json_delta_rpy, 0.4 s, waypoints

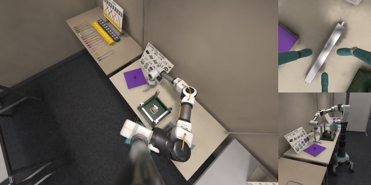R 531 100 895, -1 0 -100, -62 -79 1, 59, tips 0 -36 199, 31 18 200, -31 18 199. Base. Head 24 69. Camera 29 19 1994, 33 15 -93, 40 -92 0

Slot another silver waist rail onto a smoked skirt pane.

{"arm": {"position": {"x": -5.8, "y": 1.7, "z": -28.4}, "rotation": {"roll": -0.4, "pitch": -0.1, "yaw": 0.5}, "grip": 0.28, "thumb": {"thumb_x": 0.0, "thumb_y": 5.6, "thumb_z": 0.0}, "index": {"index_x": -5.7, "index_y": -2.9, "index_z": 0.0}, "middle": {"middle_x": 4.0, "middle_y": -2.0, "middle_z": 0.0}}}
